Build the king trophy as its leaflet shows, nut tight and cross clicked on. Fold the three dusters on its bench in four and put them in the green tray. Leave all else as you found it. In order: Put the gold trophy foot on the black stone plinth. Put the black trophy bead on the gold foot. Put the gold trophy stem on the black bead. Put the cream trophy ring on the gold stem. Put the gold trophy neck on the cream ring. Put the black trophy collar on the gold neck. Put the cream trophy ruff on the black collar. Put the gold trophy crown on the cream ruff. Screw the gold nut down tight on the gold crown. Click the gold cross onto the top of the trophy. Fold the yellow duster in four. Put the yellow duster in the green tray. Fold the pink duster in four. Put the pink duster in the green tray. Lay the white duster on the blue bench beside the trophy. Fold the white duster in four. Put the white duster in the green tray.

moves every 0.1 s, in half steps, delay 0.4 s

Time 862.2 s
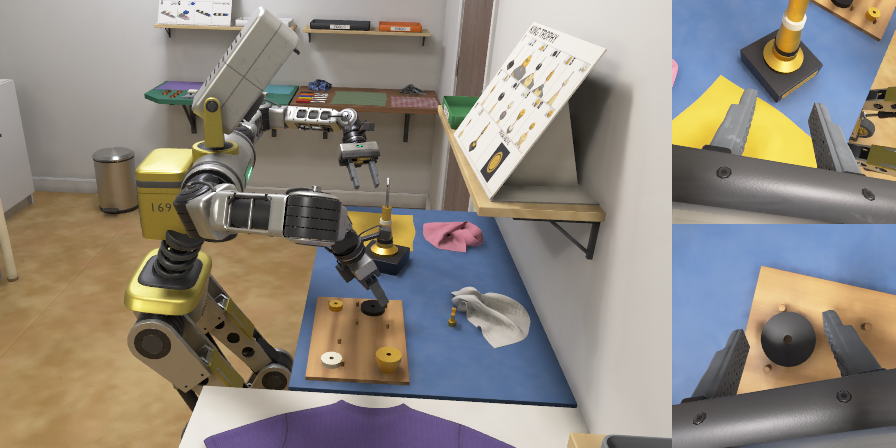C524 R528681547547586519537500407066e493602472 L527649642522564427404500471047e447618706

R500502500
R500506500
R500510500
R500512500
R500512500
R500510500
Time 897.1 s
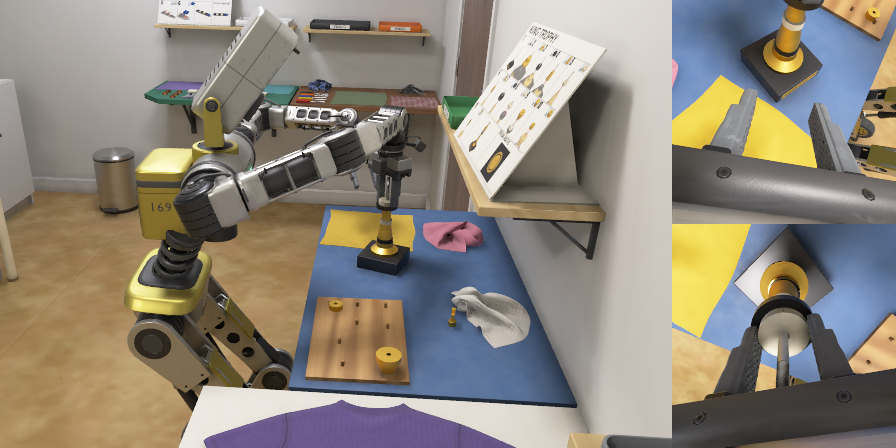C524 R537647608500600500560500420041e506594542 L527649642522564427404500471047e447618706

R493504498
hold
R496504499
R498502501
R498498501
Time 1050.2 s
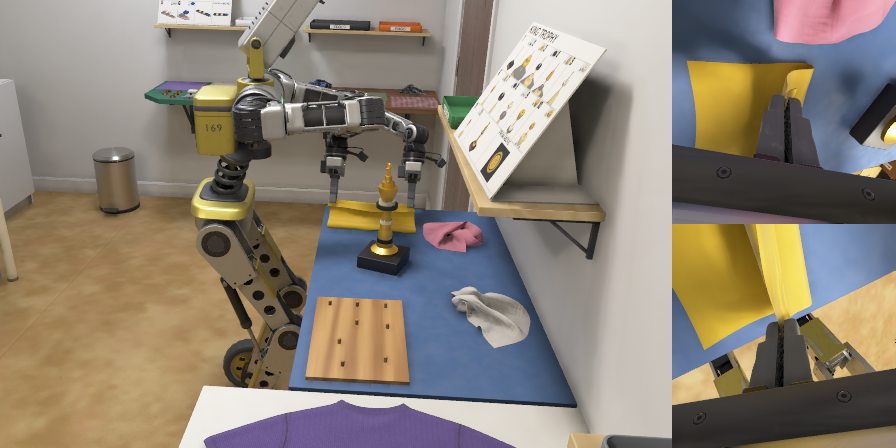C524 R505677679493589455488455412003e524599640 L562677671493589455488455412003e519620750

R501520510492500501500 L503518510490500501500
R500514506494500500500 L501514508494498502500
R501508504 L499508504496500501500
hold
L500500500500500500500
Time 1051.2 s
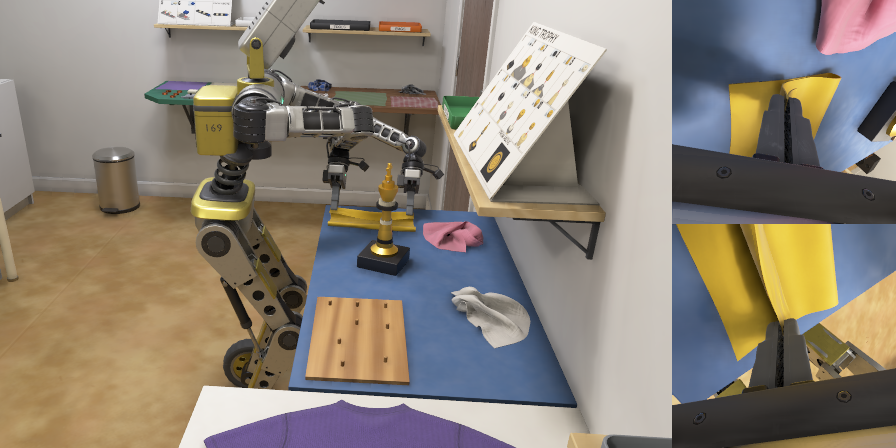C524 R506685684492582443488443419003e519607652 L563685677492582443489443419003e515627756

R501502502
hold
R501500502 L501500502
R501500508 L501500508
R501500515e496512506 L503500516
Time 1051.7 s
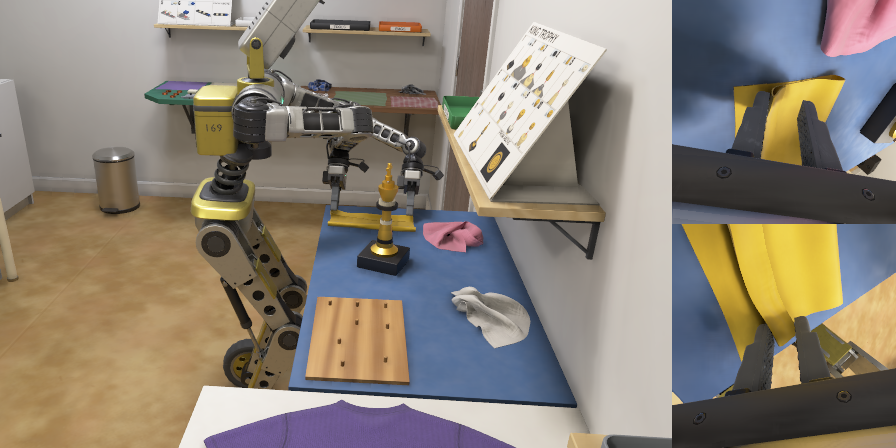C524 R506686685492582443488443419027e519607653 L563686677492582443489443419027e515628756

R502496520500500500503e493516511 L502496520500500500503
R503494522e492512513 L503494522
R503490522e494518506 L503488522
R503486522e494524506 L503484522
R504476518e496516501 L504476518
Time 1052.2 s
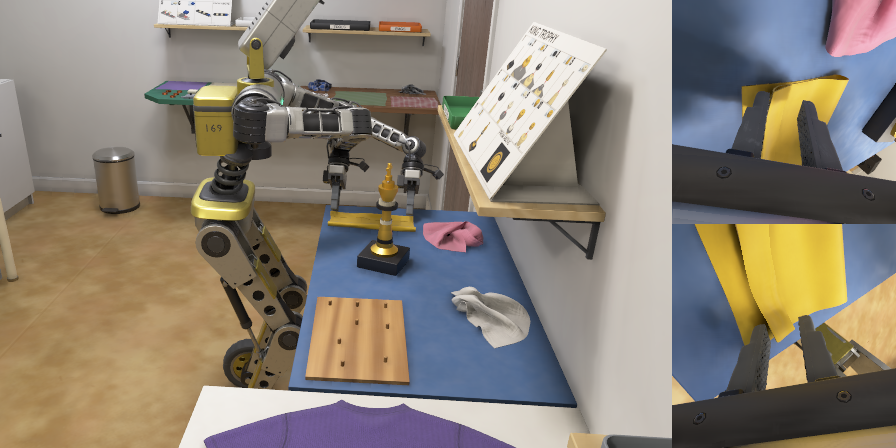C524 R506685689492582443488443419030e518610654 L564685681492582443489443419030e514628758

R502472512e498506501 L502474512
R501482504 L500482506
hold
R500498500
hold
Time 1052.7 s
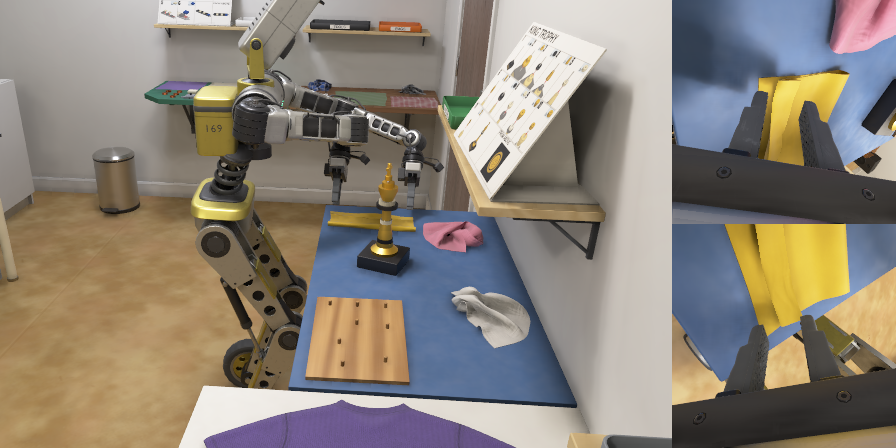C524 R507680693492582443488443419030e516613656 L564680685492582443489443419030e514625762

R500500500501500502497 L499500498500500500497
R503502495506500500500 L496502495508500498500
R505504490516500497497 L491502492516500497497
R510504484524500496500 L486504488524500496500
R513506481530500496497 L481506485530500496497
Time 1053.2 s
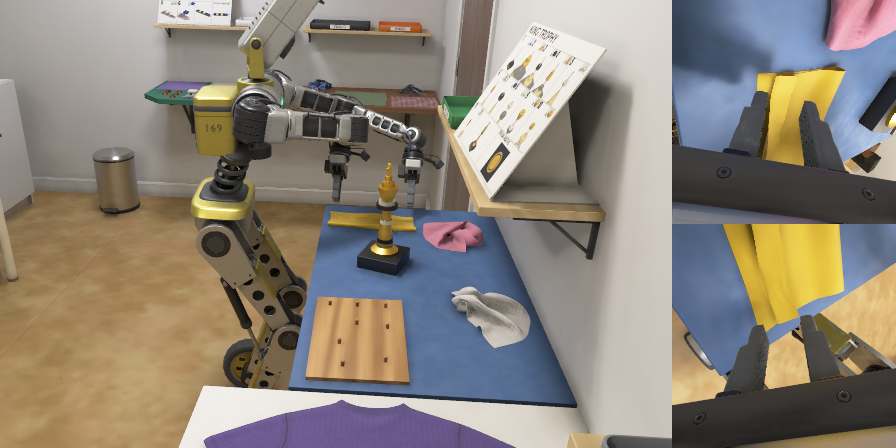C524 R507680693492582443488443419027e516613656 L564680685492582443489443419027e514625762

R512506479534500495500 L480506483532500496500
R512504479534500495497 L482504485534500495497
R510504480532500496500 L483502487534500495500
R510504480532500496497 L481504485532500496497
R512506479532500496500 L481508485532500496500
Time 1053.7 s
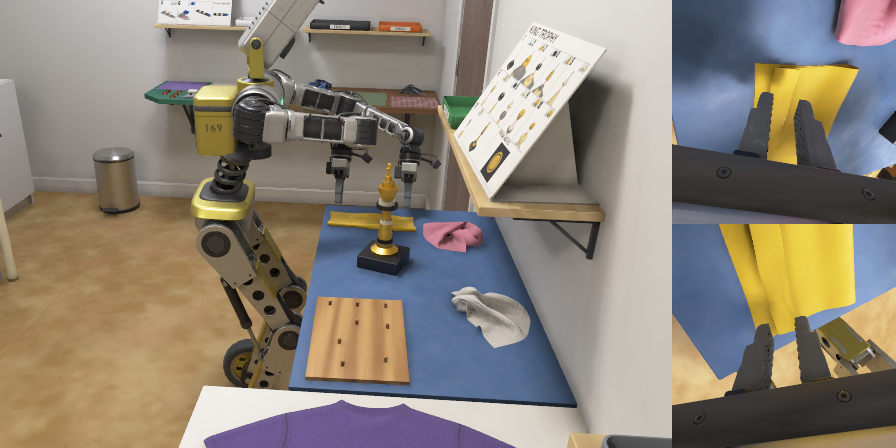C524 R510681688496594467487467406018e523611640 L560681682495594467487466407017e517619757

R512510479530500496500 L482510485532500496500
R507520483522500497500 L487518487522500497500
R502526487512500498500 L492526490512500498500
R500526494 L494526496
R499520496 L498518494
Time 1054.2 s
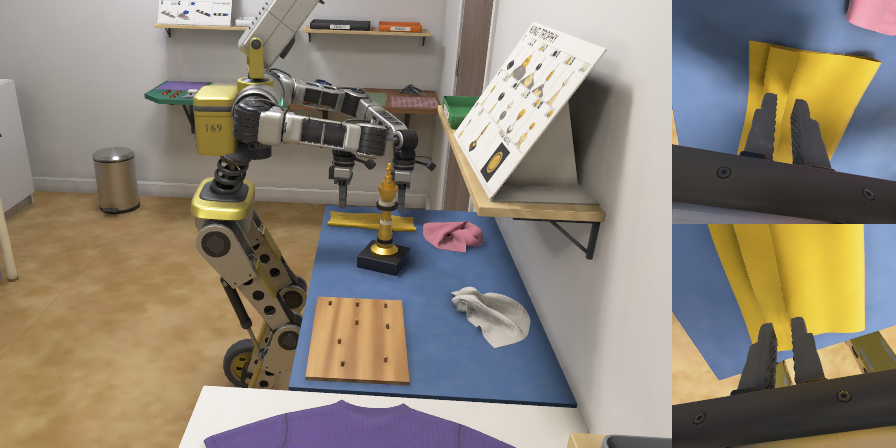C524 R513683683499600494486494401015e525611617 L555683678499600494486494401015e522614744

R499510498500500500500 L499510496500500500500
L500504500
hold
R500500500
hold
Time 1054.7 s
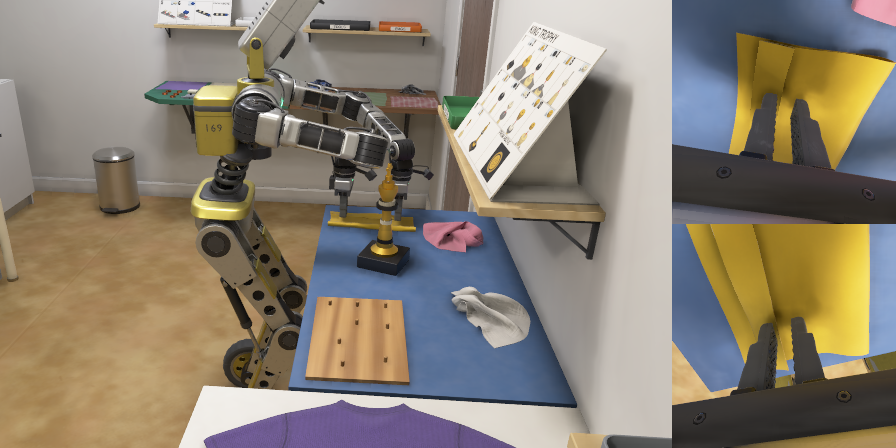C524 R513688682500600500486500401015e524614613 L554688676500600500486500401015e522616739

Re507468508
Re512434523
Re510418537
Re504420537
Re498426540
Re493428549
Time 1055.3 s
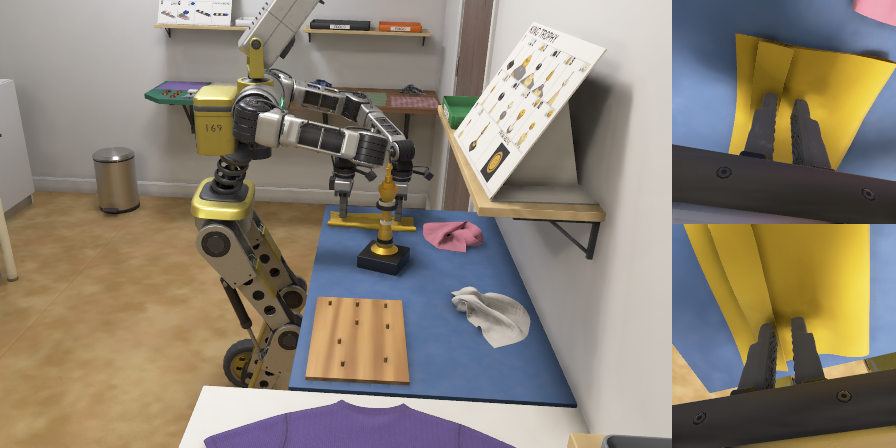C524 R513688681500600500486500401015e526608615 L554688676500600500486500401015e522616739

Re488428548
Re482434554
Re479438551
hold
Re495488510
